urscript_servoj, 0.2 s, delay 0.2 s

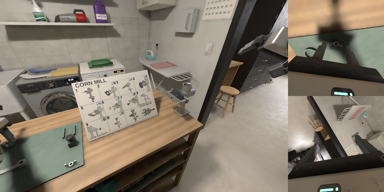R joints 68 38 -26 103 37 -91 51, 596 -269 1263, 88 0 -47, 18 93 33, 110. L joints 37 51 48 41 -2 -101 136, 284 724 908, -1 0 -100, 36 -93 0, 55. Torso joints 458. Base. Head 14 32. Camera 127 22 1353, 82 20 -53, 24 -97 0
servoj([1.1952, 0.6600, -0.4602, 1.7971, 0.6426, -1.5841, 0.8848]) # right
rq_move(0) # right
servoj([0.6526, 0.8956, 0.8384, 0.7105, -0.0413, -1.7655, 2.3651]) # left
rq_move(127) # left
set_torso([0.458])
set_base([0.000, 0.000, 0.0000])
set_head([0.2435, 0.5577])

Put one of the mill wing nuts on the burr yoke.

servoj([0.6360, 0.8863, 0.8510, 0.6838, -0.0400, -1.7235, 2.3657]) # left
set_base([0.000, 0.000, -0.0003])
set_head([0.2411, 0.5578])
